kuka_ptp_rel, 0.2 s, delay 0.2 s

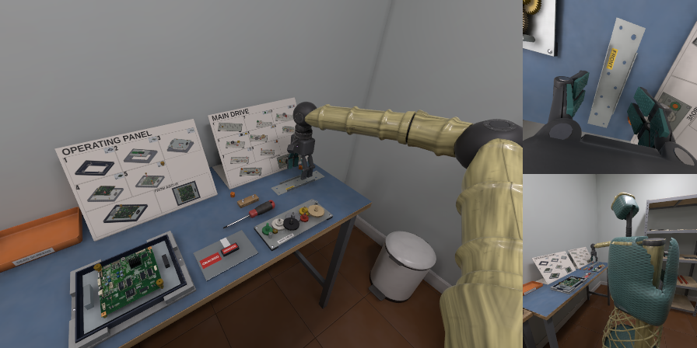R joints 106 56 68 87 100 82 -73, 818 -436 69, -1 0 -100, 98 20 -1, 76. Torso joints 590. Base. Head -20 35. Camera 133 -30 605, 77 -27 -58, -33 -94 0

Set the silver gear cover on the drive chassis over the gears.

PTP_REL {A1 -0.84, A2 -0.16, A3 -0.43, A4 -0.17, A5 -0.31, A6 -1.17, A7 -0.03}
GRIP(59.3)
